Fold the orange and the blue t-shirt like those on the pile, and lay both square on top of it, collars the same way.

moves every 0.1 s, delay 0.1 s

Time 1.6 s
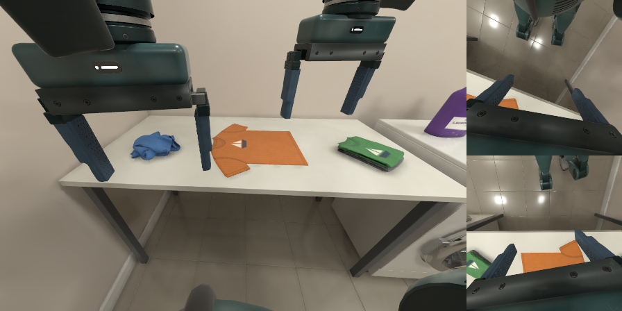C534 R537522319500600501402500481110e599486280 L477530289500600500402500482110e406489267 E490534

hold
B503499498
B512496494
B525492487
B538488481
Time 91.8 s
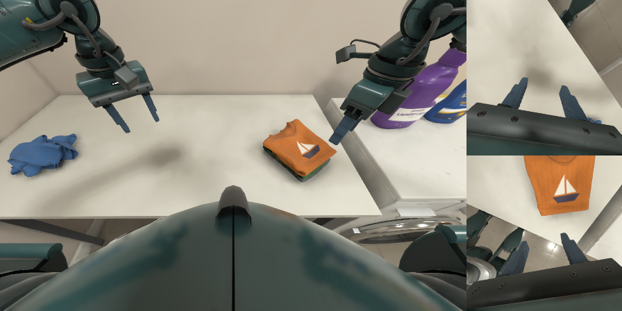C552 R564562318500600500576500565061e626511273 L443564327500600500419500442060e385525284 E500552

B500538499
B500539499
B500540499
B500541499
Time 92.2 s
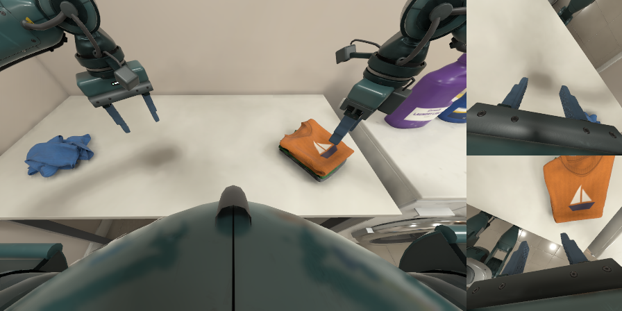C552 R563562318500600500576500565061e624511273 L443564327500600500419500442060e383525284 E500552

B500541500
B500541500
B500541499
B500540499
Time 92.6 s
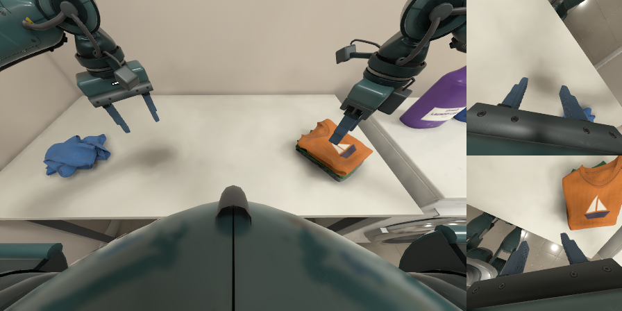C552 R564562318500600500576500565061e626511273 L444564327500600500419500442060e385525284 E500552

B500540499
B500539500
B500538500
B500537500
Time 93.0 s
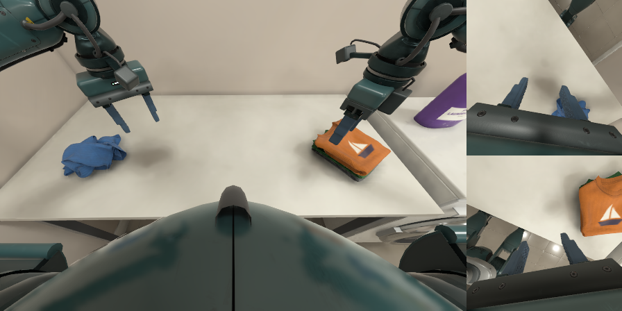C552 R564562318500600500576500565061e626511273 L444564327500600500419500442060e385525284 E500552

B500536499
B500535499
B500533499
B500531500
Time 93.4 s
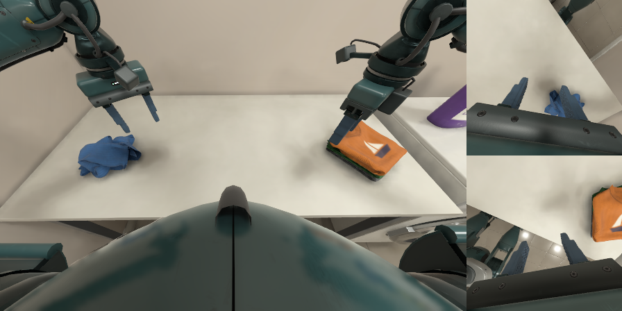C552 R564562318500600500576500565061e626511273 L444564327500600500419500442060e385525284 E500552

B500529500
B500527499
B500525499
B500522500
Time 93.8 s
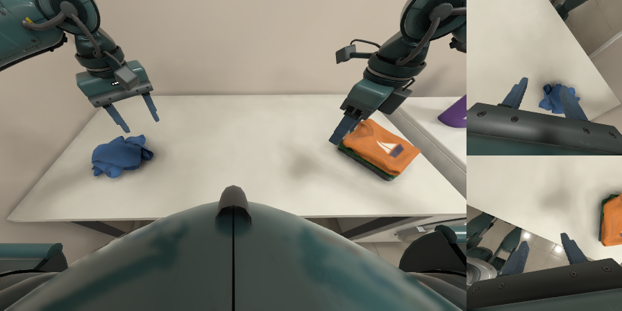C552 R564562318500600500576500565061e625511273 L444564327500600500419500442060e384525284 E500552

B500520500
B500518500
B500515500
B500512500
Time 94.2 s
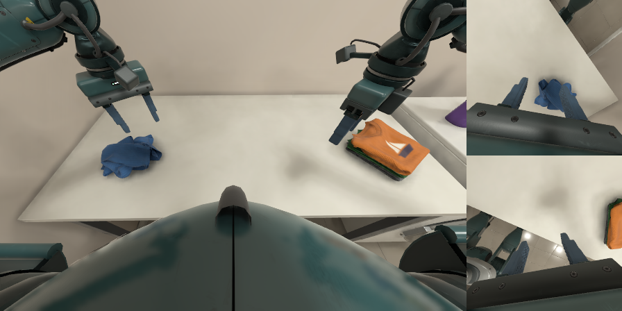C552 R564562318500600500576500565061e625511273 L444564327500600500419500442060e384525284 E500552

B500509499
B500507499
B500505500
hold
